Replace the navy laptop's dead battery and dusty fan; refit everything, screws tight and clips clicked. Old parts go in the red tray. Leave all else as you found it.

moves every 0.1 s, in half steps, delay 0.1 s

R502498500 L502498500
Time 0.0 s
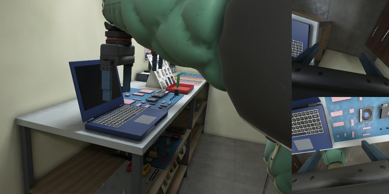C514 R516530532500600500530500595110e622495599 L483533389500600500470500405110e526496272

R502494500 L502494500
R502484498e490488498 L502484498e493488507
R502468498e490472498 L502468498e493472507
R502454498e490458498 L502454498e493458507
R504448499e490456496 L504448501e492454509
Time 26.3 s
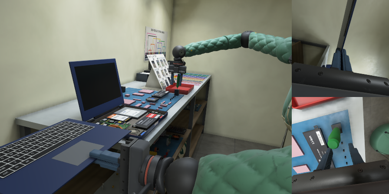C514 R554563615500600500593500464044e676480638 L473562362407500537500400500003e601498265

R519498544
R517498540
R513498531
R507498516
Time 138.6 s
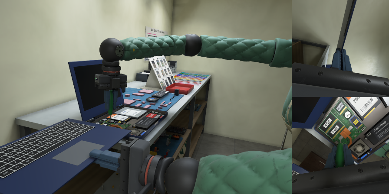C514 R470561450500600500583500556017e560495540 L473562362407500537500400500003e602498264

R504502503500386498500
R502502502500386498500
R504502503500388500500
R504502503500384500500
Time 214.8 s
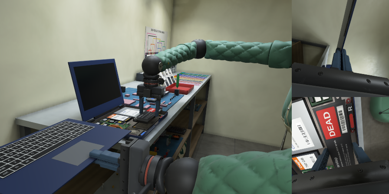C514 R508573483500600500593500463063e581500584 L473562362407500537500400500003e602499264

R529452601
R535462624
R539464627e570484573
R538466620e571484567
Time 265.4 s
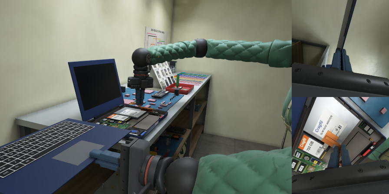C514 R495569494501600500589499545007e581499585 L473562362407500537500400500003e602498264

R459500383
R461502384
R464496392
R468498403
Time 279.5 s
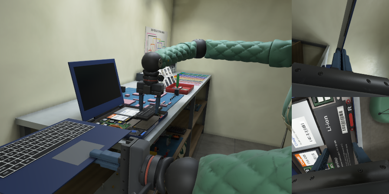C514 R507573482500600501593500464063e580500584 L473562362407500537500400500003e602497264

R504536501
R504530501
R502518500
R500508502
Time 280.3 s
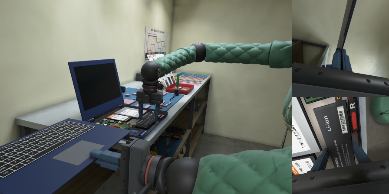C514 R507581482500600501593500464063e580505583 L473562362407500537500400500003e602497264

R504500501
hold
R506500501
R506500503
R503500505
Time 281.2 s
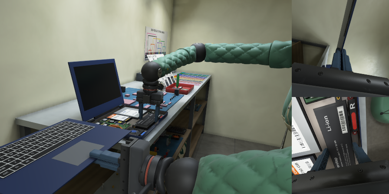C514 R507582482500600500593500463063e580505584 L473562362407500537500400500003e602497264

R500498500
R500498500
R502498498
hold
R504498501
hold
R504498503
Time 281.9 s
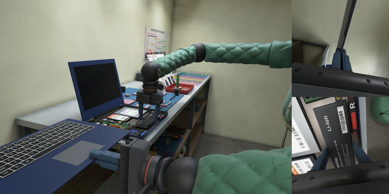C514 R507582482500600501593500464063e580505583 L473562362407500537500400500003e601497265

R502498502
hold
hold
hold
R502500502500500502513
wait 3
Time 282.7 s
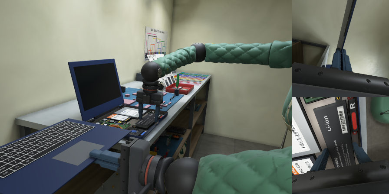C514 R507582482500600501593500463075e580505584 L473562362407500537500400500003e602497264

hold
hold
hold
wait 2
R502480500
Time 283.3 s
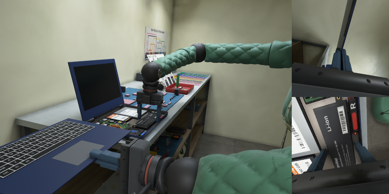C514 R507582482500600501593501463076e580506584 L473562362407500537500400500003e602497264

R504462503500500500495
R509450520
R517452544500500500484
R529468576
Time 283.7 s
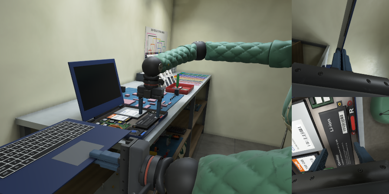C514 R508575485500600501593501463062e581503585 L473562362407500537500400500003e602497264

R539486604500500500490
R543498615e568498575 Le487508506
R544498619500500500489e572496574
R543498617e575498570
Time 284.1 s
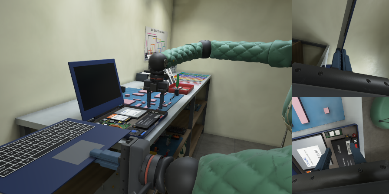C514 R515573503499600500593501464050e594500600 L473562362407500537500400500003e602497264

R543496615500500498489e574502564
R543496617e578502562 Le489512502
R543496617500500500489e579504557
R543498617e582506553
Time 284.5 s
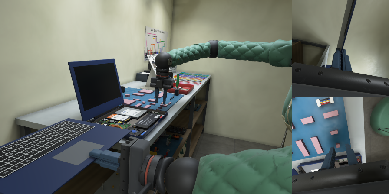C514 R524572530500600500593500464019e612499615 L473562362407500537500400500003e602497264

R542496619500500500497e583500549
R543500615e582504545
R543496617e584500541
R544500619e583504537
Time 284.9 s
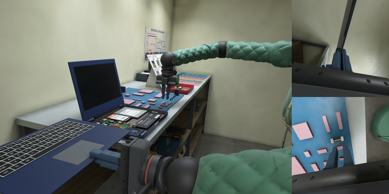C514 R533572554500600500593500464015e631499627 L473561362407500537500400500003e602498264

R543500615e580504532 Le489508504
R539496604e569502524
R534498595e558504518
R526498572e539500511
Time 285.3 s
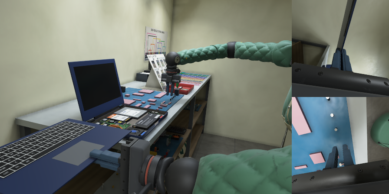C514 R541573577500600500593500464015e650499634 L473562362407500537500400500003e601497264

R520496550e523498506
R510496524e510504504
R505498509 Le489504502
hold
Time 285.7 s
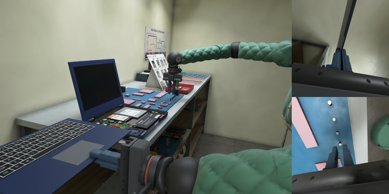C514 R544572585500600500593500464015e658499637 L473562362407500537500400500003e601497264

hold
hold
hold
R502514500e485502495
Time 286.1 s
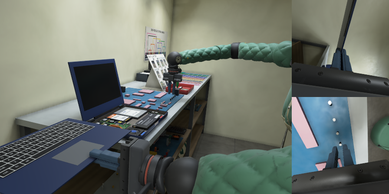C514 R544572585500600500593500464015e658500637 L473562362407500537500400500003e602498264

R500530498
R500532498
R502524500
R504514501500502500500
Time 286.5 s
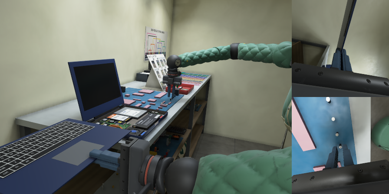C514 R543578585500600500593500464015e657501636 L473562362407500537500400500003e602498264

R504506501
hold
R502498500
R502498500500500500485
hold
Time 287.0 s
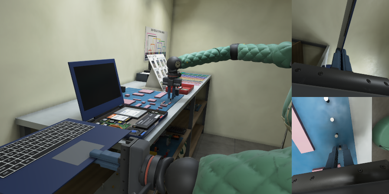C514 R544580585500600500593500463015e657502636 L473562362407500537500400500003e602498264

hold
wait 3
R502496500500500500507
hold
hold
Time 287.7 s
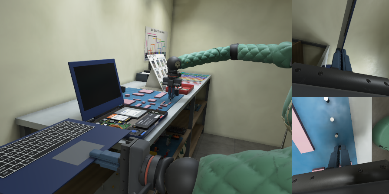C514 R544580585500600501593500463006e657502636 L473562362407500537500400500003e602498264

hold
hold
R502498502498498502500
R502498502498498502487
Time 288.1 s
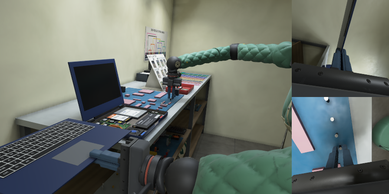C514 R544579585500600500593500463013e657502636 L473562362407500537500400500003e602498264

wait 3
R502498500
hold
hold
R502488500
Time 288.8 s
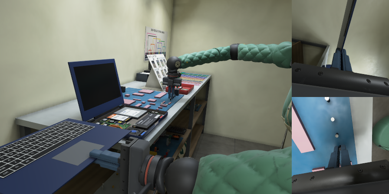C514 R543580585500600500593500464006e657502637 L473562362407500537500400500003e602498264

R502480500
R502478500
R502482500
R502488500
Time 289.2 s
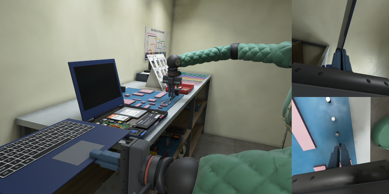C514 R543576585500600500593500464006e658501637 L473562362407500537500400500003e602498264

hold
hold
R504498503
hold
hold
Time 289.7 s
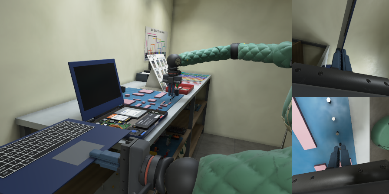C514 R543576585500600500593500464006e658501637 L473562362407500537500400500003e602498264

R499482494
R495470483
R482472450e450486485
R469490420
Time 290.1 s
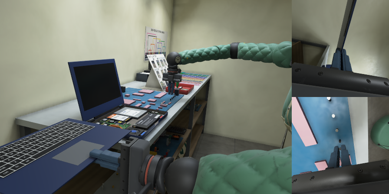C514 R542572583500600500593500464006e657500636 L473562362407500537500400500003e602498264

R460498393
R455500385
R455500385e392504455
R456500381e391500449 Le485496505
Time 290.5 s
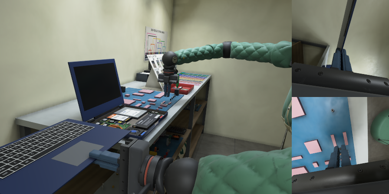C514 R533572561500600500593500464006e641499631 L472562362407500537500400500003e602499264

R456500381
R457502385
R456498383
R456498383e397504427
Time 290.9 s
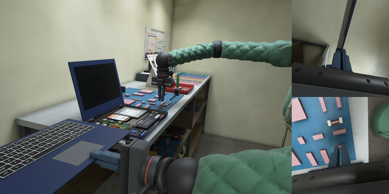C514 R524573536500600500593500464006e620499621 L473562362407500537500400500003e601497265

R454498380
R456496381
R456498383
R457500385
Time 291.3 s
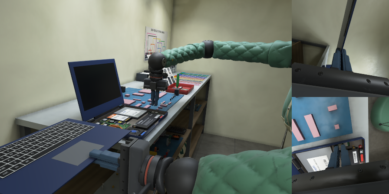C514 R514573511500600500593500464006e600500606 L473562362407500537500400500003e602498264

R457500385e413506404
R457498385
R456498381
R457500385500502500500
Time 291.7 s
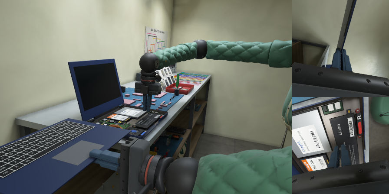C514 R504573487500600500593500464006e583500588 L473562362407500537500400500003e602497264

R458498391
R464498404500500502500
R474498426
R484496453
